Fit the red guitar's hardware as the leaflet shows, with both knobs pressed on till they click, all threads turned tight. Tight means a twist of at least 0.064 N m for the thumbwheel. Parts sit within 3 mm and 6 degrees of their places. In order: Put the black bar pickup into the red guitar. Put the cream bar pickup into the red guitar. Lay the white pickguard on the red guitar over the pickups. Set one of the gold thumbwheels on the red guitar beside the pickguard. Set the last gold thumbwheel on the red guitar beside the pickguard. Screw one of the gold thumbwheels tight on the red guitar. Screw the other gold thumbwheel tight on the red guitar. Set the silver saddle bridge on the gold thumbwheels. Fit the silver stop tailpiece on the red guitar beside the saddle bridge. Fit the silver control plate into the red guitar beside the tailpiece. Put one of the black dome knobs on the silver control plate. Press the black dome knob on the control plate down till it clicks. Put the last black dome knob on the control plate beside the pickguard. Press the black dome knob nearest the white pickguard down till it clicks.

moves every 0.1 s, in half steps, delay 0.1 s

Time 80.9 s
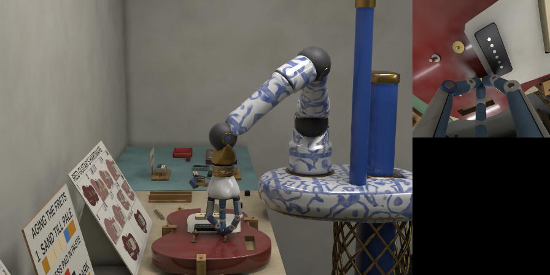C511 R509632624500600500585500552005t500490644i510504645m490505645e572525651

R502494501500496500500t500492503i505505502m495504502
R500494500500472500500t500492502i506504502
R500496500500442500500i503502501
R499498502500414500500t500499500
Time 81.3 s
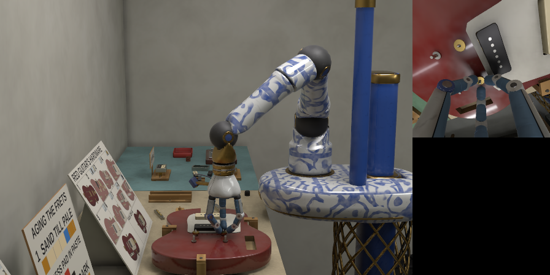C511 R509632624500600500583500556015t500484646i513508646m487507646e571524652

R499500502498394499500t500501500
R500500500499386497500
R500498500500384500500t500501500e476486518
R500498500498386499500
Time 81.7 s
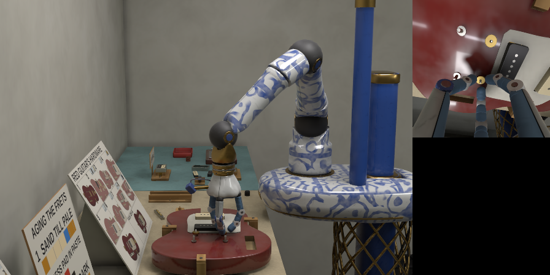C511 R509632624501600500520500598019t500482647i515509647m485508647e566521656

R500500500498384499500
R497498501498384499500
R500498500500386500500
R500498500498384499500
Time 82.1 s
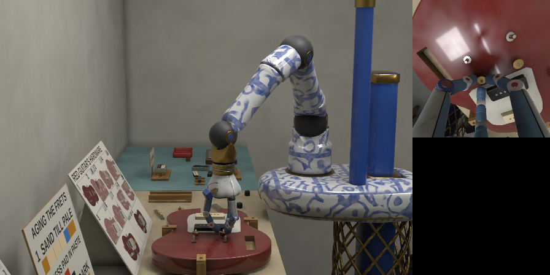C511 R509631625500600500439500579019t500483647i515509647m485508647e560517661

R500500500498384499500
R500500500498386499500
R500500500500384500500
R500500500500386500500
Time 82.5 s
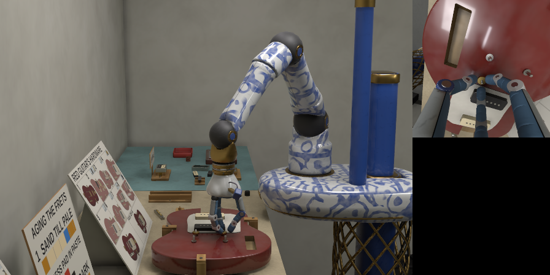C511 R509631624500600500400500505019t500483647i515509647m485508647e554515666

R500498500500384500500e476498518
R499498502498384499500
R500500500499386497500
R500500500500384500500
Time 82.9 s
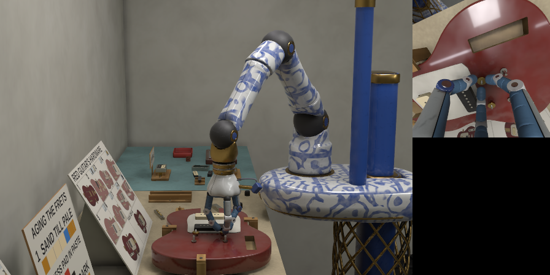C511 R509631624500600500431500427019t500483647i515509647m485508647e549515670

R500500500500384500500
R500498500500384500500
R498498499498386499500
R500500500498386499500
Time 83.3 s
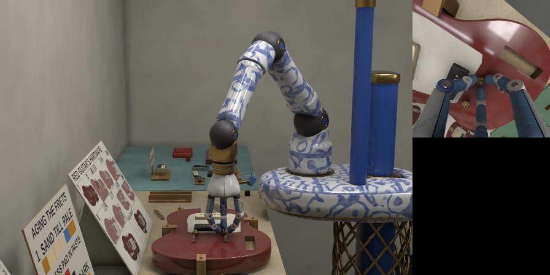C511 R509631624500600500511500401019t500483647i515509647m485508647e542515675

R500500500500384500500e476506518
R500500500500384500500
R500498500500384500500
R499498502500386500500
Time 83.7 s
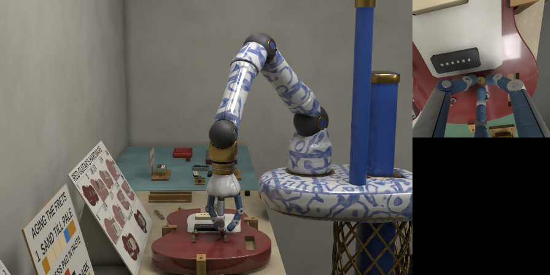C511 R509631624500600500582500443019t500483647i515509647m485508647e536516679

R499500502498386499500
R500500500498386499500
R500498500500384500500
R500500500499384502500
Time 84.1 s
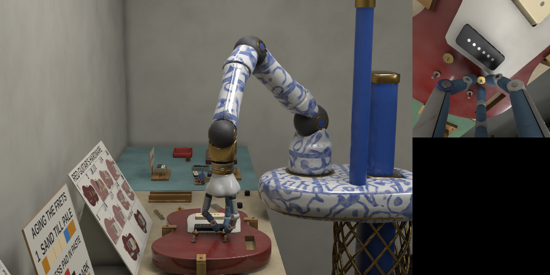C511 R509631624501600500597499525019t500483647i515509647m485508647e530519684

R500500500497388501500e476512518
R502500501498404499500
R500500500500426500500e477518516
R500508500500458500500
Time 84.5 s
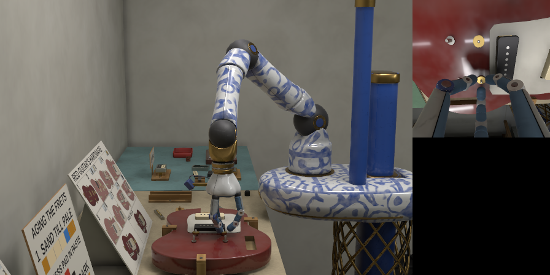C511 R509631624501600500548500587019t500483647i515509647m485508647e525521688

R499512502e483518508
R500510500e488512504
R500504500e494504501
hold
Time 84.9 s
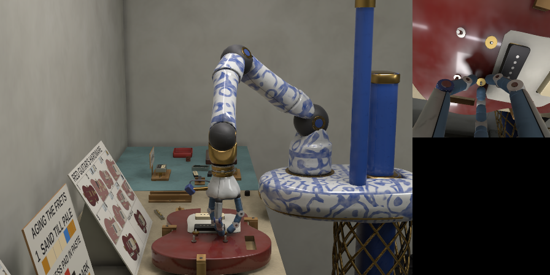C511 R509633624501600500531500595019t500483647i515509647m485508647e521525690

hold
Rt500503500i498498500m503499500
R500502500499500502500t500505500i496497500m504498500
Rt500505500m505497500
R502500501500504500500t500502499i496498498m504498498
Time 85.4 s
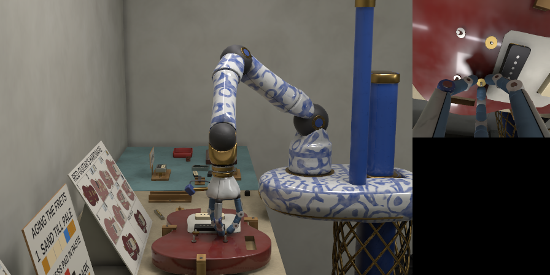C511 R509633624500600500531500595016t500485647i514508647m486508647e521525690

R500502500500520500500t500508495i489494493m511494493
R500502500500542500500t500513492i483490488m517490488
R500502500500574500500t500514492i482490488m518489488
R500504500501602498500t500507497i489494494m511493494
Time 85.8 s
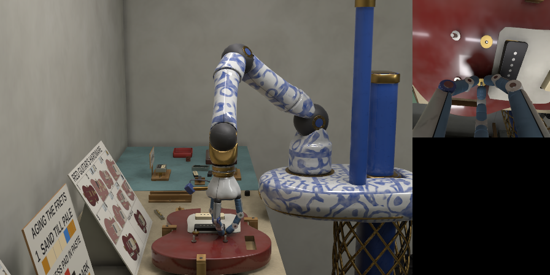C511 R509633624500600500546500589007t500489644i510506644m490506645e522524689

R500504500501614498500t500506497i488494493m512493493
R500504500500618500500t500507497i487493493
R500506500500618500500t500508496i486493492m514492492
R500506500501620498500i485492491m515491491
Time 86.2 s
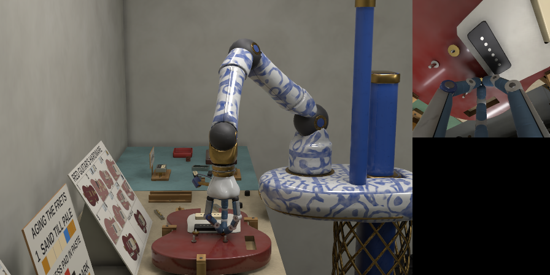C511 R509633624500600499595500530005t500491644i510505644m491506645e528520685

R500506500501618498500
R500506500501620498500
R500506500501618498500
R500506500503618499500
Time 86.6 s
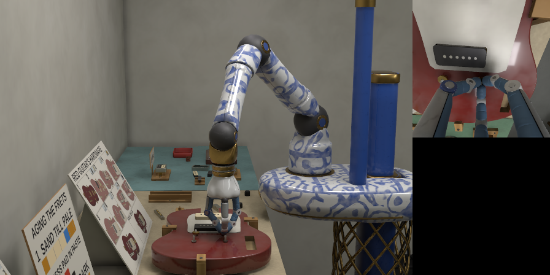C511 R509633624500600499589500455005t500491644i510505645m491505645e534517681

R502506501502618501500
R502506501500618500500
R502506501500618500500
R502506501501618498500
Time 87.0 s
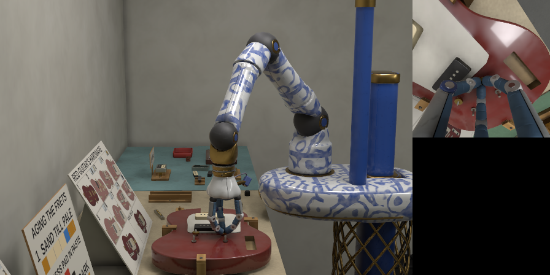C511 R509633624500600500512500401005t500491644i510505645m491505645e540516676

R502506501501620498500
R502506501500618500500e532502471
R502506501500618500500
R502506501500618500500
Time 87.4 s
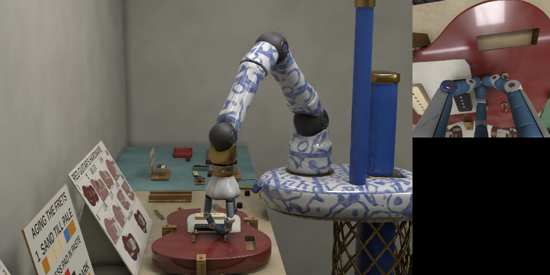C511 R509633624500600500431500427005t500491644i510505645m491505645e546515671

R502508501501618498500
R502508501501620498500
R503508499500618500500
R503508499502618501500
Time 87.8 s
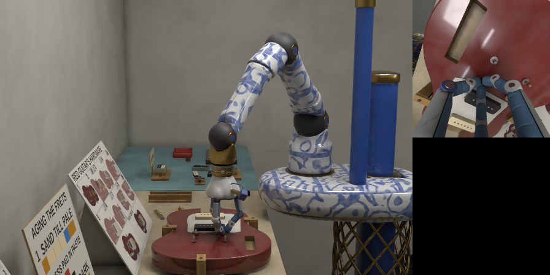C511 R509633624500600500400500505005t500491644i510505645m491505645e552516666

R503508499502618501500
R503508499500618500500
R502508501500618500500
R500508500500618500500
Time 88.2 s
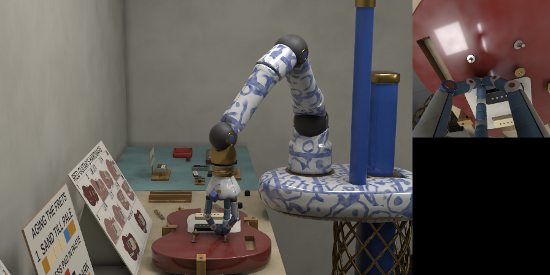C511 R509633624500600500440500580005t500491644i510505645m491506645e558517661

R501508498502618501500e536522468
R501508498502618501500e536524468
R500508500502618501500e532522471
R500508500500616500500e528524473
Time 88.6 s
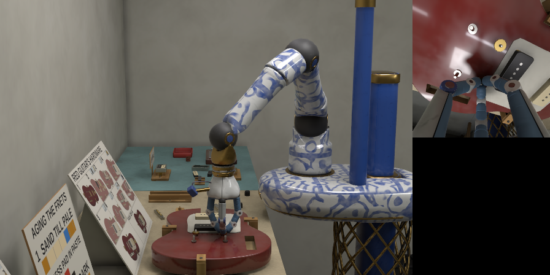C511 R509633624500600500522500597005t500491644i510505645m491505645e565521656

R500508500500598500500
R500508500502578501500
R500508500502546501500
hold
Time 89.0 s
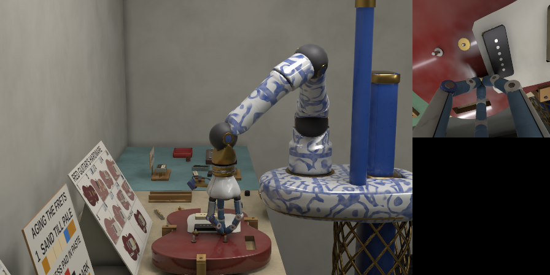C511 R509633624500600499581500558005t500491644i510505645m491505645e570524652

hold
R500506500t500509495
R500504500t500505497i489495493m510494493
R500498500t500498501i498500499m502499499
R499492502500494500500t500493502i504503501m495503501
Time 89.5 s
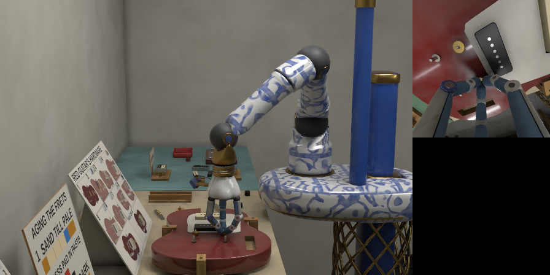C511 R509632624500600500585500552005t500490644i510505645m491505645e571525651

R500492500500472500500t500492503i505504502m494504502
R500496500500444500500
R500500500501414498500t500498501
R500500500501394498500m499500500
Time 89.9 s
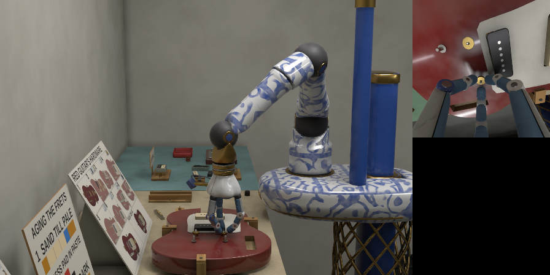C511 R509632624500600500566500575018t500483647i514508646m485509647e570523653

R500498500498386499500
R500498500498386499500
R500498500500384500500
R500498500500386500500
